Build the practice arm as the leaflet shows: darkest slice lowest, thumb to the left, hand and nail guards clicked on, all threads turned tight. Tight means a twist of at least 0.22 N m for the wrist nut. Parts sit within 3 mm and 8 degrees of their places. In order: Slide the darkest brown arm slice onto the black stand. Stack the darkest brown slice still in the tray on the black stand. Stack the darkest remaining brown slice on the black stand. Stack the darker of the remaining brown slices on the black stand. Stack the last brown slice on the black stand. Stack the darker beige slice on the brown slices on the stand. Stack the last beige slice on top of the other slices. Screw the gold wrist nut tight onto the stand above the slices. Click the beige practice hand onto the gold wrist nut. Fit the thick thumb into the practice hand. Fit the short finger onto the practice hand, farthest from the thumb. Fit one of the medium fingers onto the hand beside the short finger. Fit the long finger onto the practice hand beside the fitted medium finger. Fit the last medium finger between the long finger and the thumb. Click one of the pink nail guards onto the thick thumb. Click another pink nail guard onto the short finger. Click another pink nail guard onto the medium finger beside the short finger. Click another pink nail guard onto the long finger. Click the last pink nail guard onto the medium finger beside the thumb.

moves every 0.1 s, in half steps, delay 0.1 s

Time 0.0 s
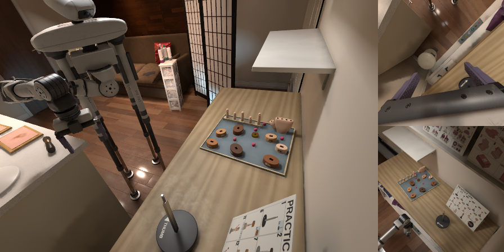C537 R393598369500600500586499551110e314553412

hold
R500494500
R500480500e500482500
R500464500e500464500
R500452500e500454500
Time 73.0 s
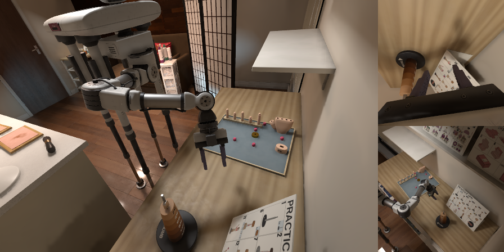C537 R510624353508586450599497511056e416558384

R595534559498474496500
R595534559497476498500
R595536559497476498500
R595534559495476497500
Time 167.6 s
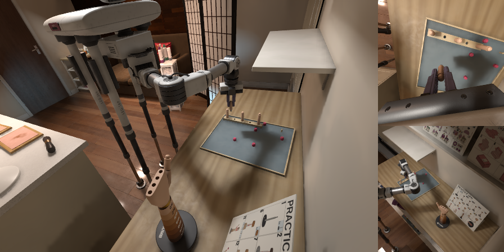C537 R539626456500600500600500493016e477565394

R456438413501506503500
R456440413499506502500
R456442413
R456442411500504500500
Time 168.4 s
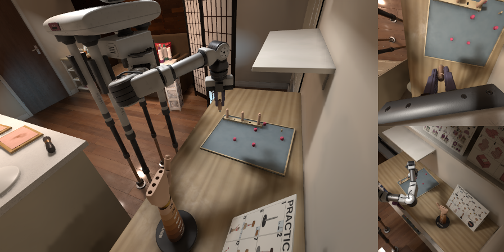C537 R520601419500600501599501487016e440555383

R453452407e424456510
R453452407500504500500e431472510
R452454406500504500500e440482511
R452458406499504502500e442462519
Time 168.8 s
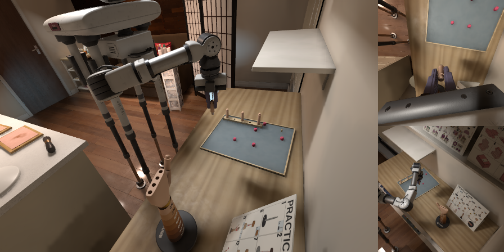C537 R510591400500600501599500484016e424549385

R452460406499504502500e448462520
R452460406500506500500e456478515
R451462403500506500500
R450464400
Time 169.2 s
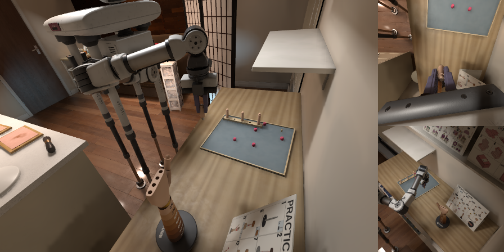C537 R500582380499600501598501480016e414543388

R450468400497504501500
R449470402497506501500
R449474402
R450476400500504500500
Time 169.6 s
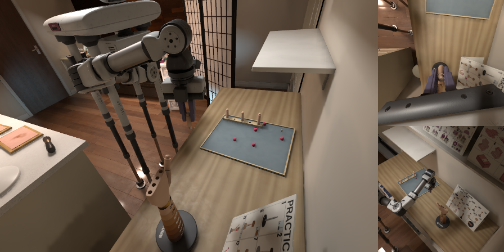C537 R489576359499600501597501477016e409542389

R448480399500504500500
R448486399499504502500
R448494399499504502500
R450500397497504501500
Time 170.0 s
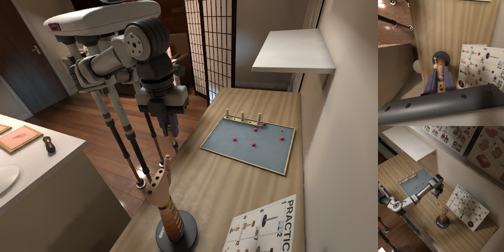C537 R478572338499600502597501475016e410542389

R450512397497506501500
R452524401
R461536418497504501500
R471538439
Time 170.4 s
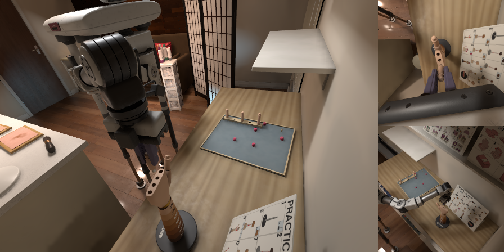C537 R467575317499600502596502472016e418543387

R485526467
hold
hold
hold
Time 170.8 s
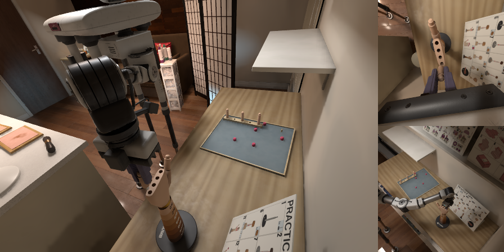C537 R464580311499600501596501471016e421545386

R503510499
R504518498
R503522499
R502522501
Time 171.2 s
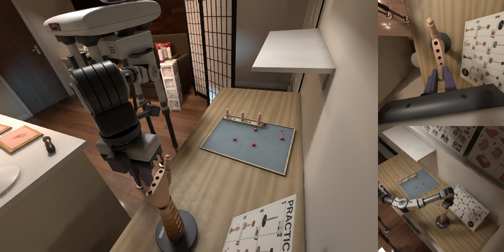C537 R465582311499600501596501471016e421546386

R500526500
R500528500
R500518500
hold
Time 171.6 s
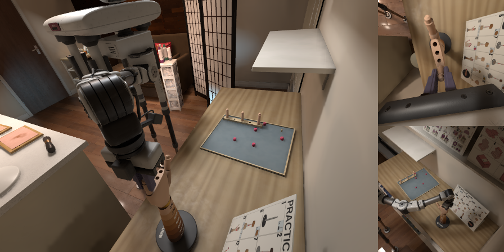C537 R465587311499600501596501471016e419549385

hold
R500504500501502498511
hold
R500504500500500500500
hold
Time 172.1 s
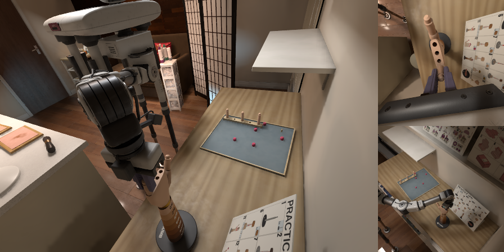C537 R465587311500600501595501470016e419549385

hold
R500500500
hold
hold
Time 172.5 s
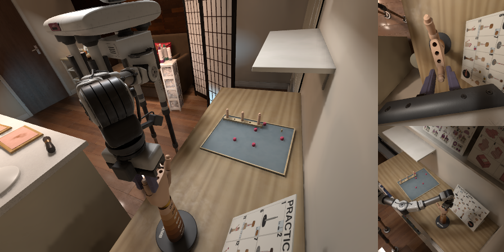C537 R465587311499600501596501470027e418550385

hold
R500466500
R503436507500498500504
R517432538500496500500
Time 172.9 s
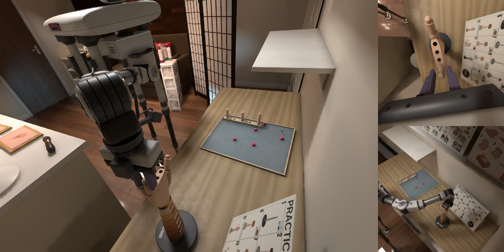C537 R465583311499600501596501470027e419548385

R532454571500494500500
R541484592500492500500
R544510601500490500500
R545528604500490500500e451498512
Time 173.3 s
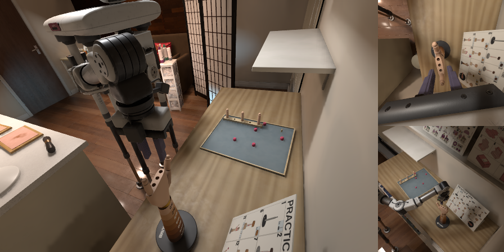C537 R472575326499600500597501475031e414543388

R545534604503490499500e460488516
R543538603503492499500e469494512
R544542601503492499500e481506505
R544544601503492499500
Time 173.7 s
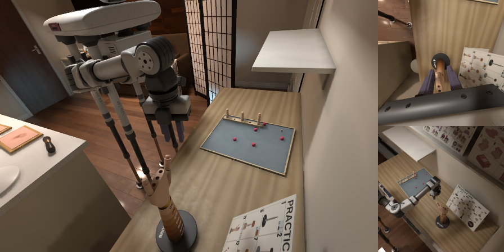C537 R481582347499600500598501482031e405542391

R544544601503490499500
R543544600501490498500
R543546600501492498500
R544546598501492498500
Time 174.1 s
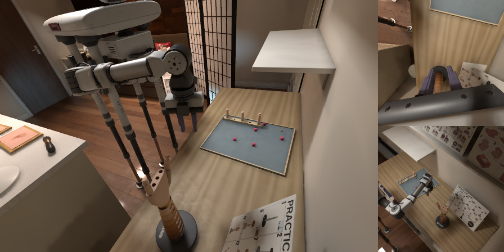C537 R490591368499600500599501488031e404544390

R544548598502490501500
R542548597502490501500
R542548597501492498500
R542546597501492498500
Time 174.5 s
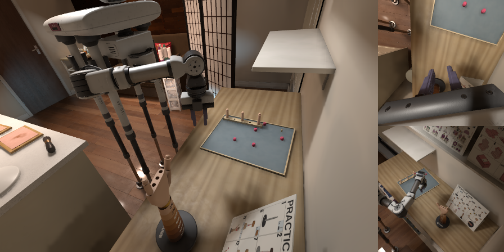C537 R499601389499600500600501495031e408547388

R542546597503492499500
R543548596502490501500
R543548596500490500500
R542546597501490498500
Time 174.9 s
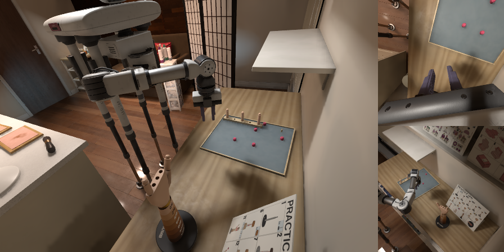C537 R508611409499600500600501501031e419549385

R540546596501492498500
R540548596500492500500
R543548596500492500500
R543546596501490498500
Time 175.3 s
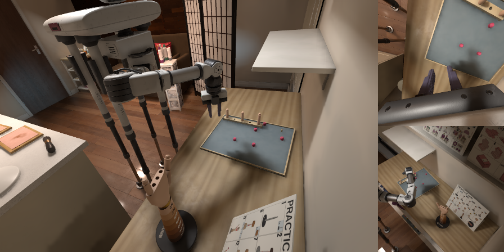C537 R517621429499600500600501507031e437552384

R542546597501490498500
R542546597501492498500
R542544597500492500500
R542542597500490500500
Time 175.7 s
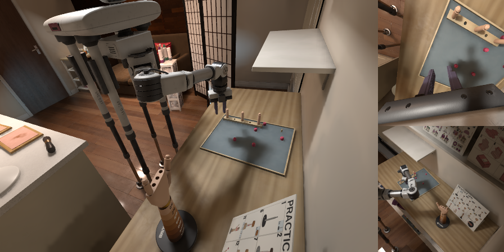C537 R525631450499600500599501514031e459556387

R544542598501490498500
R543540600501492498500
R542538597501492498500
R537530585500492500500
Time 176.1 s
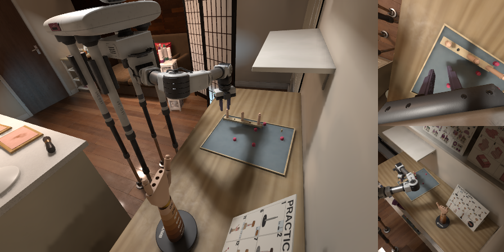C537 R534640471499600500598501520031e481561397

R529520569500494500500
R516510540
R506504513
hold
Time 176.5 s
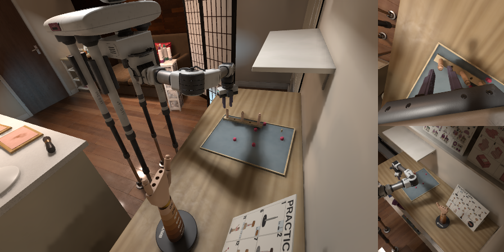C537 R539644483499600500597501523031e495565407

hold
R497522501501498498500
R496546502
R497556501
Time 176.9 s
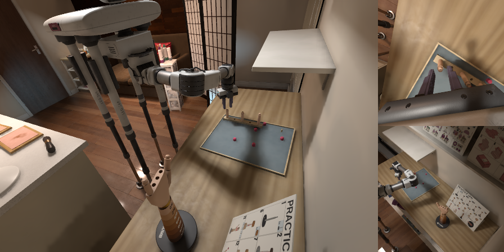C537 R539647483500600500597500524031e495566407

R500548500
R500528500
R499510502
R500502500
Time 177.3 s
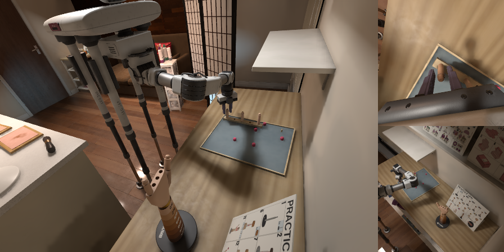C537 R539655483500600500597500524031e495571407

R500500500500500500470
hold
hold
hold
hold
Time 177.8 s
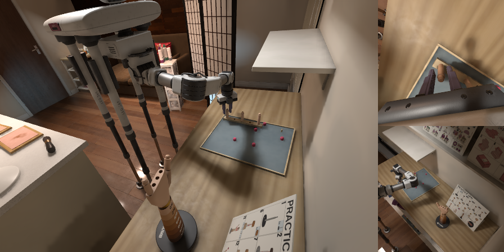C537 R539655483500600500597500524022e495571407

hold
hold
hold
R500476500
R499450495e488478488
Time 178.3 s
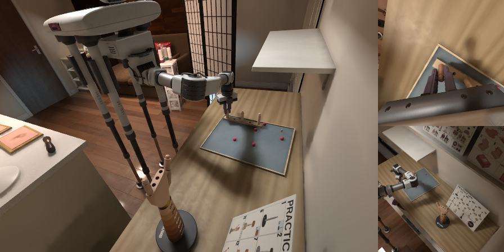C537 R539655483500600500597500524015e495571407

R494432471500504500500e472468476
R487432443500508500500
R479434422499510502500
R474436412499510502500
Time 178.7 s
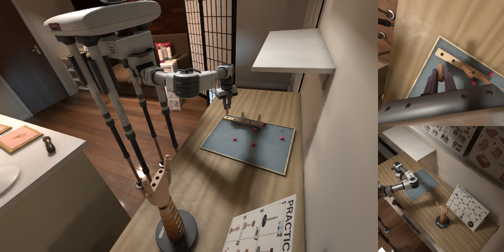C537 R537641475500600500598500521015e490565402

R469440407499510502500
R468442406499510502500
R468444406499510502500
R466446405499510502500
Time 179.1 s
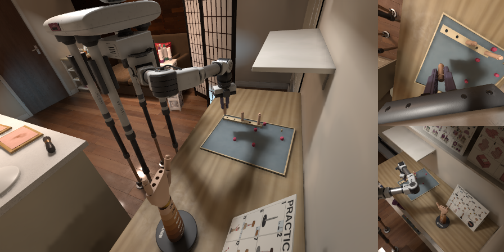C537 R531628455500600500599500513015e472556392

R464448404499510502500
R464448404499510502500
R464448404499510502500
R464450404500510500500
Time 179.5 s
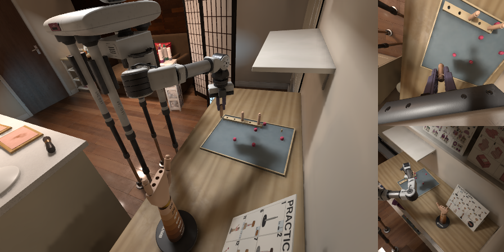C537 R524617435499600500600501506015e451550386

R463450403500510500500
R461450402499510502500
R461452402499510502500
R463454403500510500500
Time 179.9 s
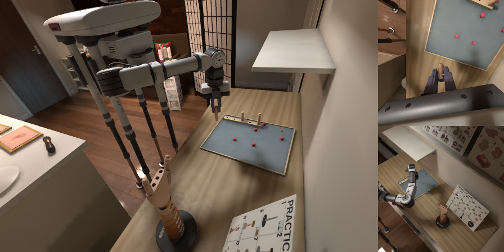C537 R516606415499600500600501499015e433547385

R461454402500510500500
R461454402500510500500
R460456404499510502500
R458458403497510501500
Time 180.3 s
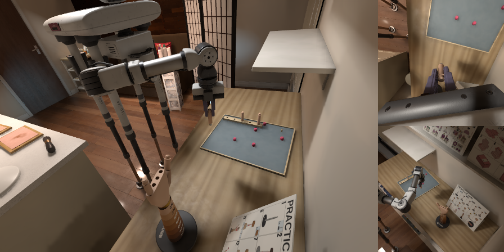C537 R507597394500600501600501492015e419545386

R458458403498510499500
R456460402500510500500
R456462402500510500500
R456462402498510499500
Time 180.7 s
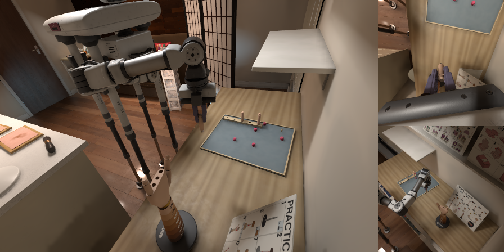C537 R498588374499600501599501484015e411544388

R455464401498510499500
R453466400500510500500
R452470401500510500500
R452472401500510500500
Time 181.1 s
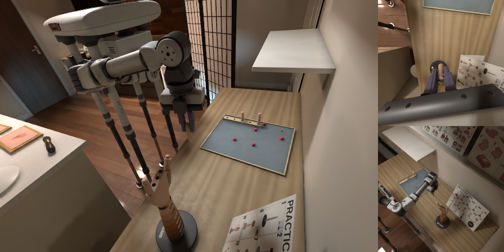C537 R488580353500600501597500477015e409543389

R447476401498508499500
R446480400498506499500
R443486401
R443494405499502502500
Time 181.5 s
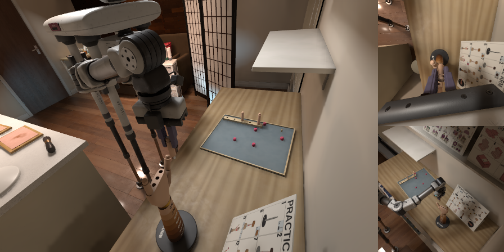C537 R477576332501600502596499472015e411542389

R447504421
R454510440
R474510466
hold
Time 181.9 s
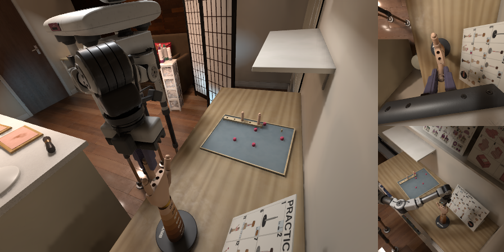C537 R466577317501600502596500471015e416543387

hold
hold
R502504501497500501500
R502508501
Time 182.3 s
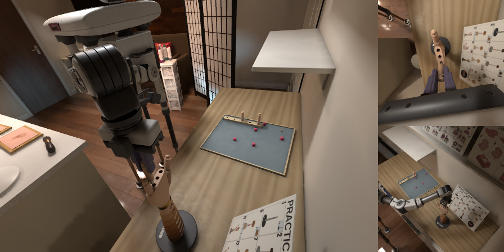C537 R466577316500600501596500472015e417543387

R502514501
R502520501
R500526500
R500528500
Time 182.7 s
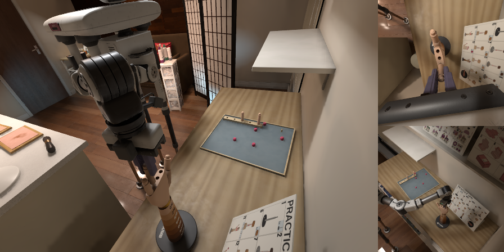C537 R467580317500600500596500472015e415544387

R500518500
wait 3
R500502500500500500511
hold
hold
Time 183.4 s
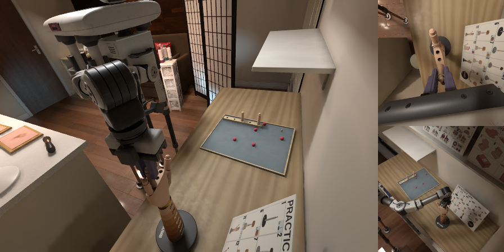C537 R467583317500600500596500472015e414546387

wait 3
R500500500
hold
hold
R500468500
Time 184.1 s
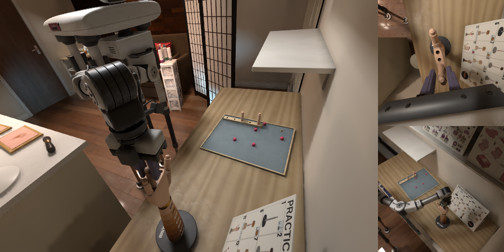C537 R467584317500600500596500472026e414546387

R504438505500498500504
R525432532497492498500
R548454559495486497500
R561486576495482497500
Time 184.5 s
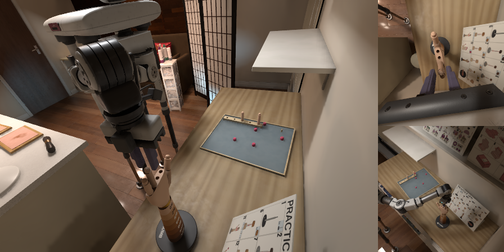C537 R469574319501600499597499474026e415542388

R567512582495482497500
R569528583496484495500
R569534583496484495500
R568540585496482495500
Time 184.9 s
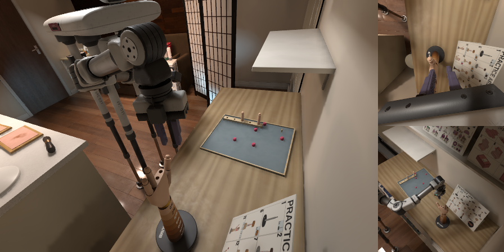C537 R482574335504600495599496486030e410541390

R569542583496482495500
R567542582494482494500
R566544581493482496500
R566544581495482497500
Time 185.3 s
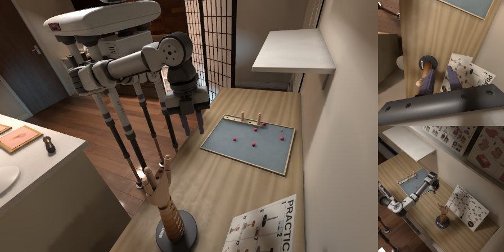C537 R496582353508599491600492499030e409545389

R567546580495484497500
R567546580495484497500
R564546580495482497500
R564546580493482496500
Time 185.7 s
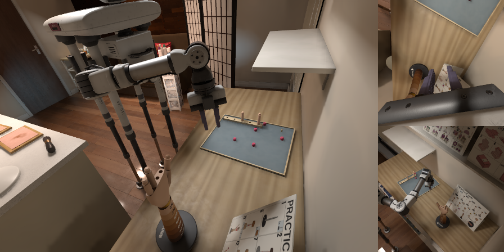C537 R510592369511599488599491512030e415547386

R565548579493484496500
R565548579492484498500
R565548579494484499500
R565546579494482499500
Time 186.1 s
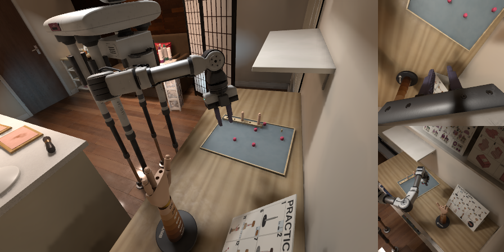C537 R524602386514598484596490524030e426550384

R565546579492482498500
R564548580492484498500
R564548580492484498500
R565546579492484498500
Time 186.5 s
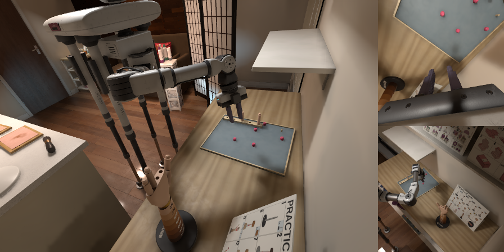C537 R537612403517597481593491536030e442552384

R565546579492482498500
R565546579492482498500
R565546579491484499500e593524528
R564544580491484499500e595524536
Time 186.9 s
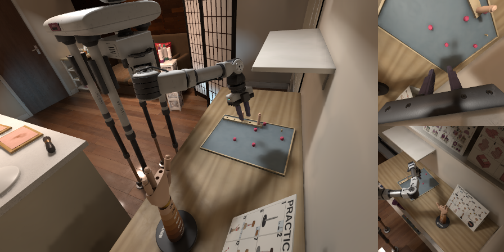C537 R551622419521595477587492548030e461554388

R566544581491484499500e592522541
R566544581492484498500e589526546
R566542581492484498500
R566540581489484498500
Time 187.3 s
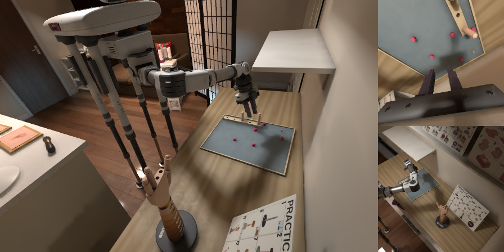C537 R565631436524593474581495558030e481560396

R565538579489484498500
R557528569491486499500
R546520556494488499500
R525510532
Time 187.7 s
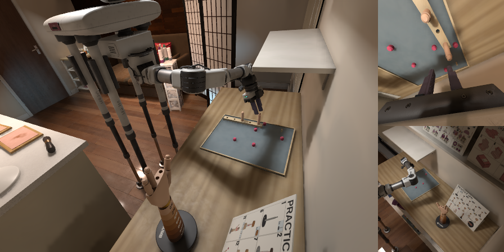C537 R578639452527591470574500567030e498564410

R509504512500498500500
hold
hold
R496520500
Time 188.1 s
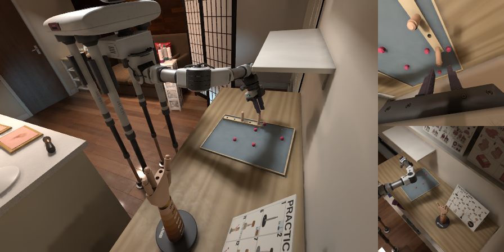C537 R581641457528591469572501569030e501565414

R495542501
R495554501499500497500
R497548501
R500528500500500500500
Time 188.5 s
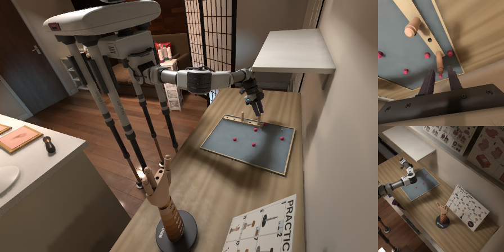C537 R580648457529591469572500569030e502568414

R500510500
hold
R500500500500500500470
hold
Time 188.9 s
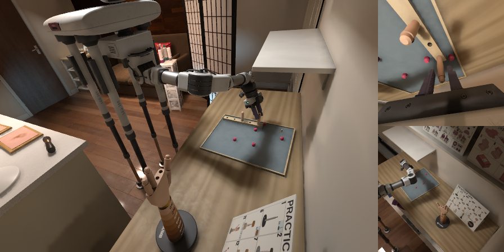C537 R580651457529591469572500569030e502570414

hold
hold
hold
hold
hold
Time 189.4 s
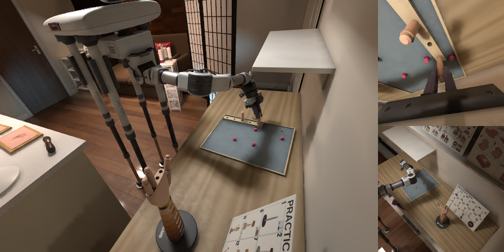C537 R580651457529591469572500569015e502570414

hold
R500474500
R495448497e490478489
R478430482
R458430465
